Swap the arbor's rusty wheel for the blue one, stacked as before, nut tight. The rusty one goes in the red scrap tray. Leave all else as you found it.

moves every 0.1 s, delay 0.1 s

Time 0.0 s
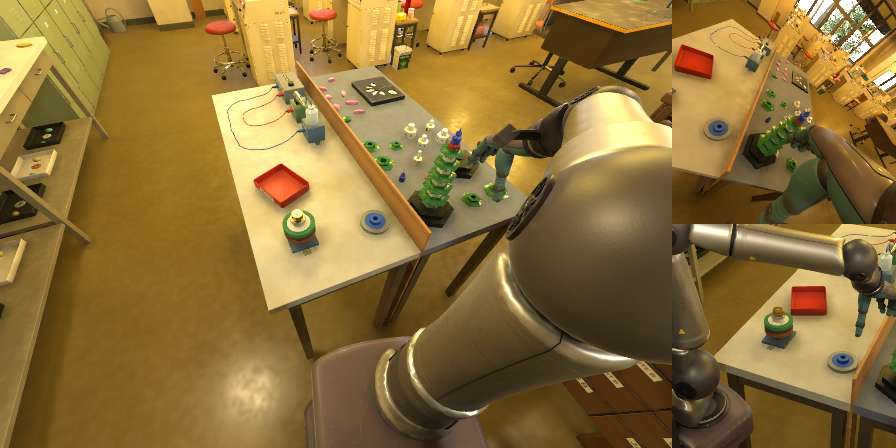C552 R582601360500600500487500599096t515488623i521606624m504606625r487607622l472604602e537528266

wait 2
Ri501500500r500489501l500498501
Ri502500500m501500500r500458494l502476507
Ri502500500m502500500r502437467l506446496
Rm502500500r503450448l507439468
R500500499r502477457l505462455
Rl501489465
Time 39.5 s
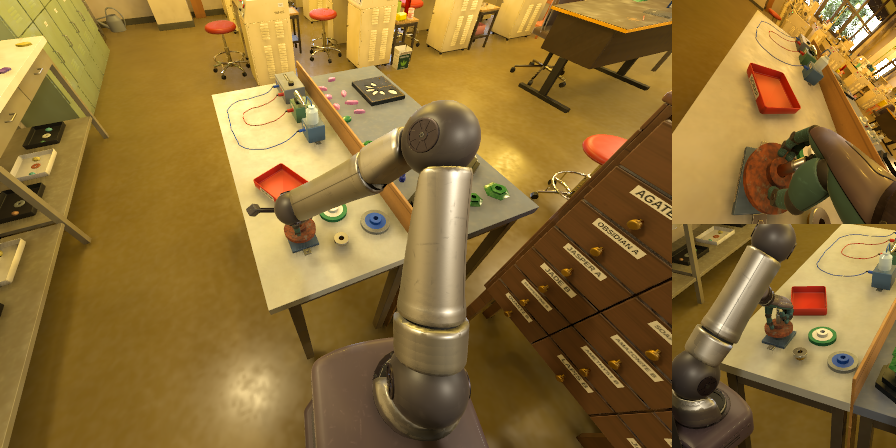C552 R473666377500600500500500600042t515518625i524575626m506575625r490540566l478539560e536554326

Ri500495500m500495500
Rt500505500i500495500m500495500
Rt500502500i500499500m500495500
Rt500507499i500496499m500497499
Rt502521494i499490497m500491496r500501498l501501498
Rt503532489i498484495m500486494r500500497
Rt502525493i498488497m500489496r500500497l501500497
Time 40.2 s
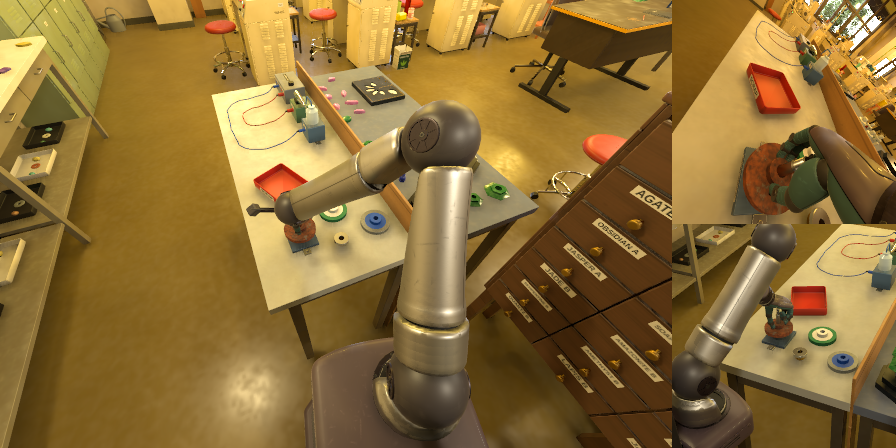C552 R473666377500600500500500600032t515522624i524570625m506569625r490541565l479540559e536554325

Rr500500497l500500498
Ri499488497r500500497l500500498
Rr500500497l500500498
hold
Rr500501497l500501498
hold
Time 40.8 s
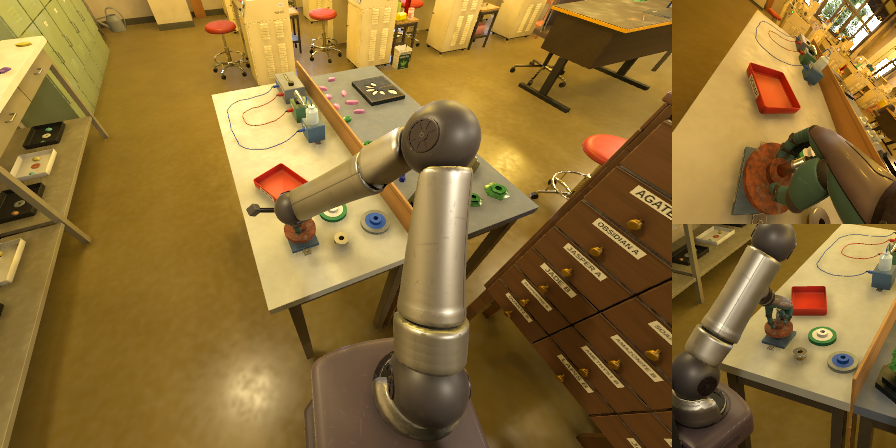C552 R473666377500600500500500600032t515523624i524570625m506569625r490540560l479540555e536554326

Rr500501497l500501498
hold
Rt503524493r499501498l500501498
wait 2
R501493500
R501486500
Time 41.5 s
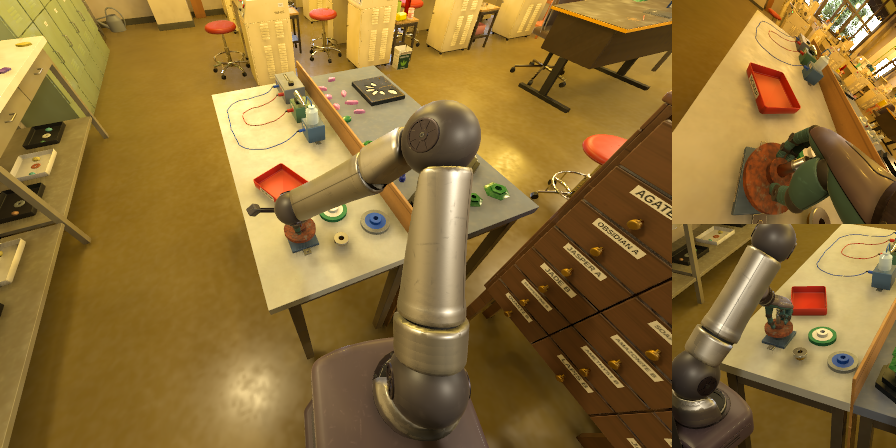C552 R473666377500600500500500600032t515523624i524570625m506569625r490542556l478542551e536554326

R501478500t503526492i498487496r500501500
R500470499t503529490i497485496m499487495
R500470499
R501470501t501520492i499491498m500492498
R502469502t500520492i499490497m500491497e510488486
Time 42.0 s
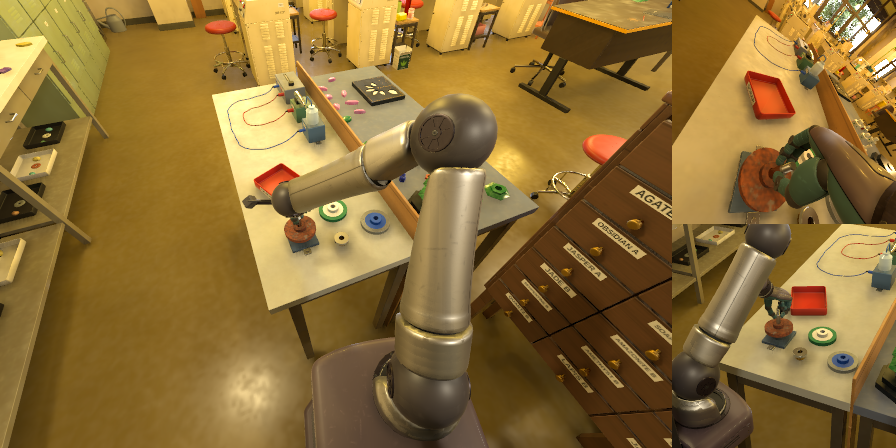C552 R472657377500600500500500600008t518537621i522559623m506560622r490543556l478542551e537550321

R503469501t500519492i499491497m500490496
R503469502500500500500t499521491i499492498m499488495
R504469502i499492498m499487495
R500468505t501518492i499490497m500493498
R496468512t502518492i498487496m500495499
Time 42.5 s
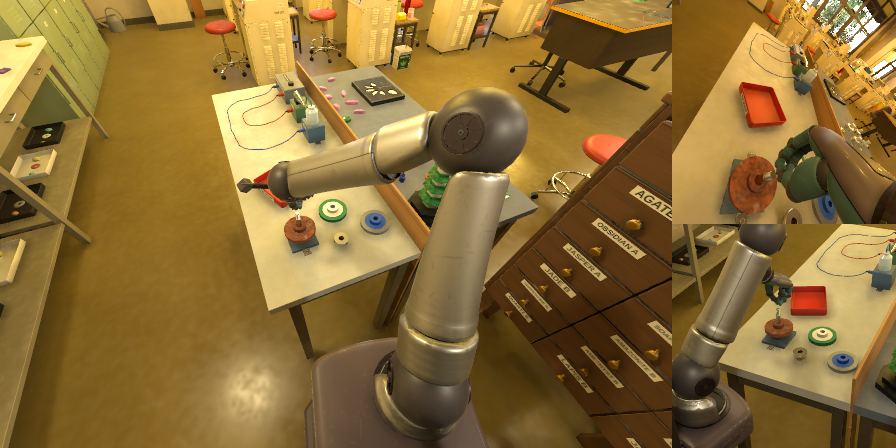C552 R473644377500600500500500600000t517547619i522555623m505549619r490543556l478542551e540545314

R492476520t498492506i501501502m501505506r500498510l501497508
R494487516t498493505i501500501m501504505
Rt498496504i501497501m501502504
Rt498500501i501496500m500499501l500500502
Rt499502500i500495500
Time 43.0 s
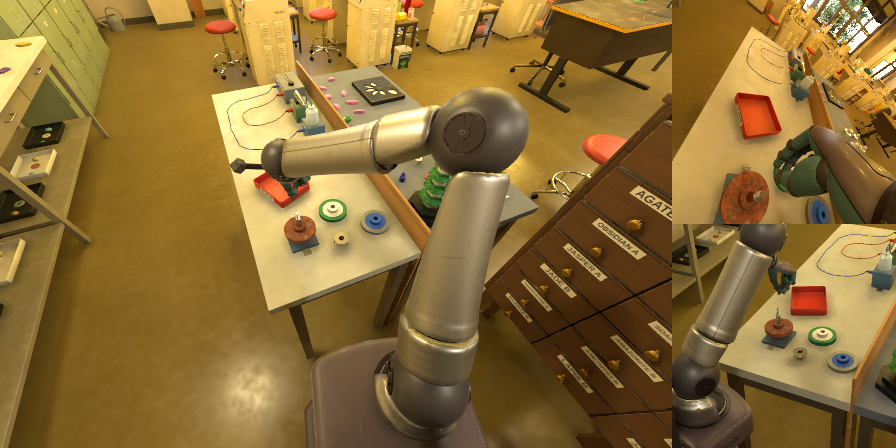C552 R470637383500600500500500600000t516541625i524554626m507552625r490541566l479539559e541545314

R501500498t500503499i500500499
R502503495t500494500i501508500m500508500
R504506492t500480501i501520501m500520501
R505509489t500473500i501525500m500525500
R506510489i499519500m500519500
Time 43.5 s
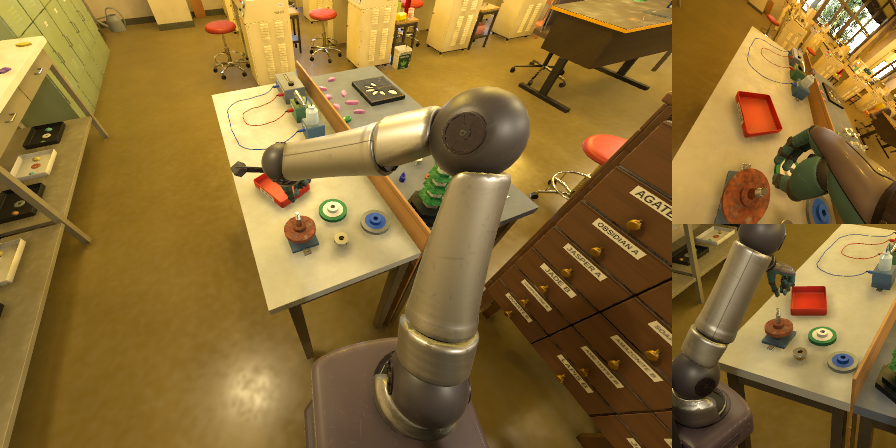C552 R471638382501600500500500600020t515530625i525565626m506565626r490541566l478539559e541544314

R505512489m500510499
R505513490
R504514492
R503515494
R502516496
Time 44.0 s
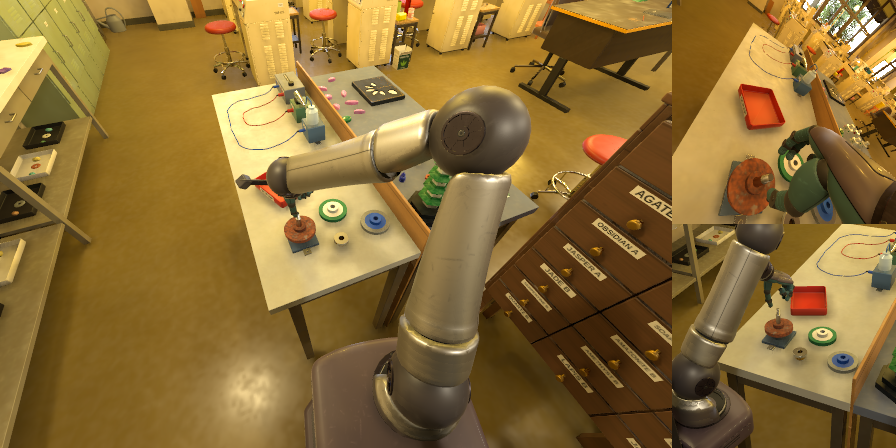C552 R472644378500600500500500600050t515515624i524579626m506579625r490541566l478539559e540544313

R501516497
R501516498
R501516499
R501517499e499508511
R501517499
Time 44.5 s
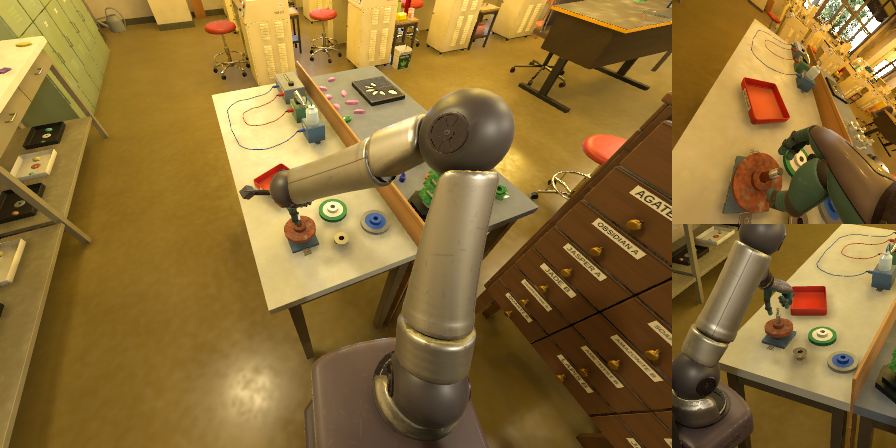C552 R473652377500600500500500600050t515514624i524579626m506579625r490541566l478539559e538546316

R501516499
R501516499
R501516500
R501516500
R501516499
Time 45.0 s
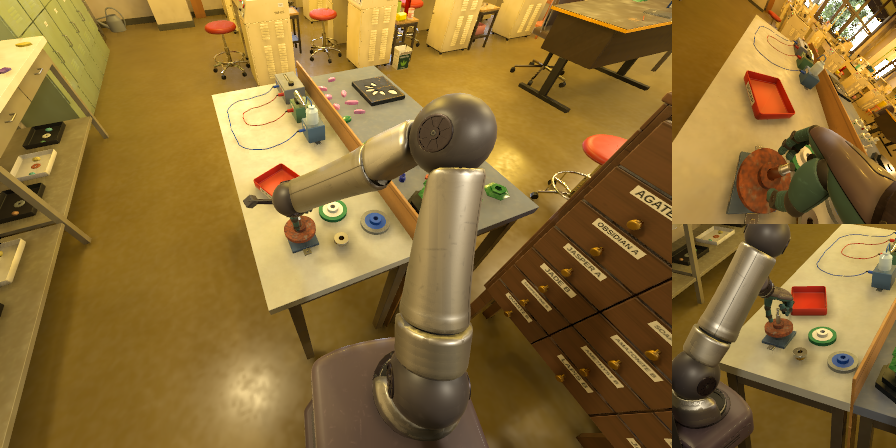C552 R473659377500600500500500600050t515514624i524579626m506579625r490541566l478539559e537549320

R501516499
R501515499
R501513499
hold
hold
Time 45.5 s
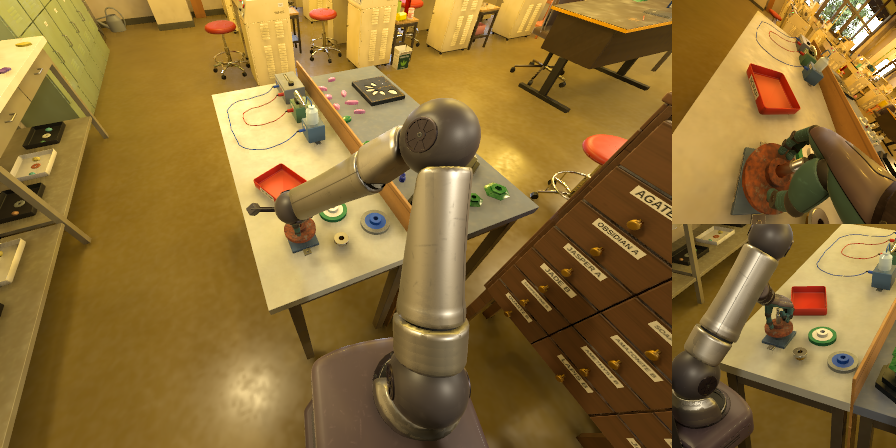C552 R473666377500600500500500600050t515514624i524579626m506579625r490541566l478539559e535553324

hold
Rt500506500i500495500m500495500
hold
Ri500494500m500495500
Rt500505500i500494499m500495500
Ri500493499m500495500
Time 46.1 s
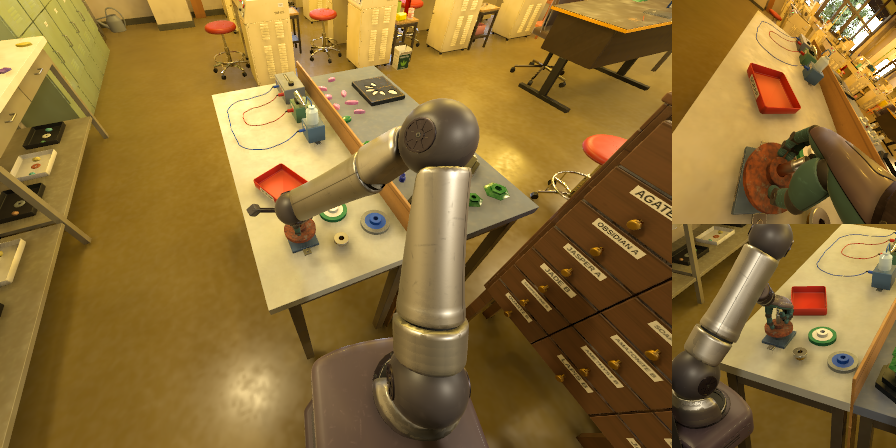C552 R473666377500600500500500600042t515518624i524576626m506575625r490541566l478539559e534553325

Rt500504500i500494500m500495500
Rt499500500i500501500m500495500
Rt500510498i499497499m500497499
Rt502523494i499490498m500491497r500500497l501501498
Rt503535488i498483496m499486494
Rt503529491i498485496m499487495r500500497l501501497
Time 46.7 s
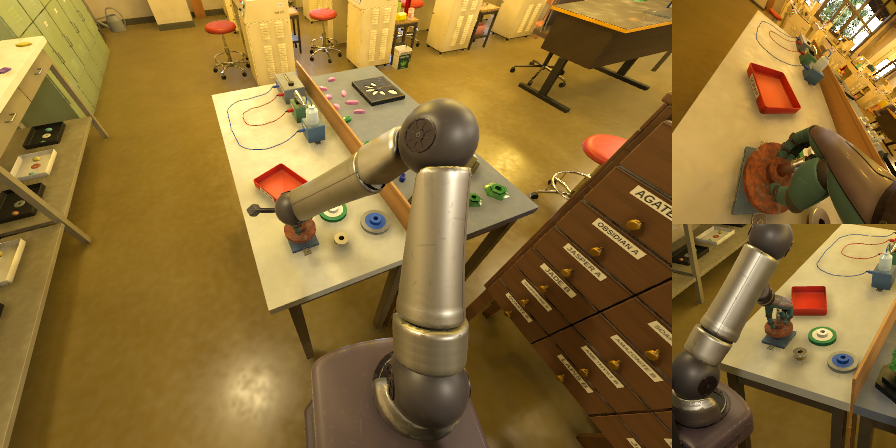C552 R473666377500600500500500600032t515523624i524571625m506570625r490541564l479539558e534553325

Rt502524493i498488497m499489496r500500497
Rt502523494l500500498
Rm500490496r500500497l500500498
Rl500500498
Rt503523493r500501497l500501498
hold
Rr500501497l500501498
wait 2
Rr500501499l500501499
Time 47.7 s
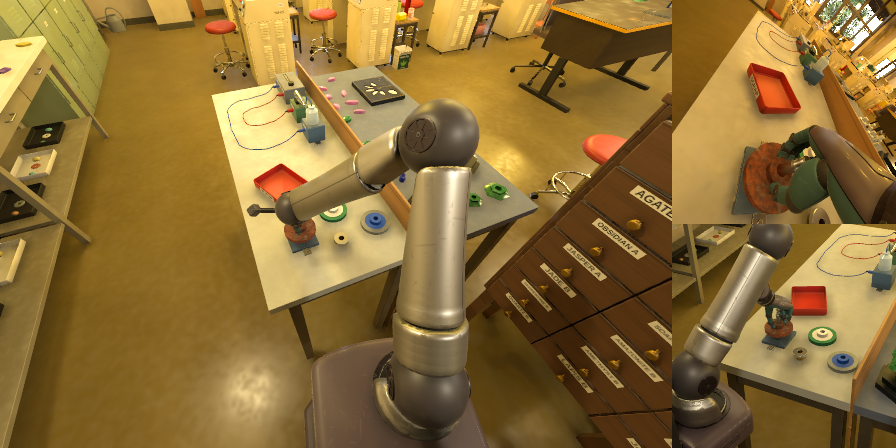C552 R473666377500600500500500600032t515523624i523570625m506569625r490542557l478541552e535553325

R501499500
R501498500
R501497500
R501495500
R501494500t503528491i499486496m500488495
Rt503531490i499484496m500486495
R500494500t504534487i498482494m500485494
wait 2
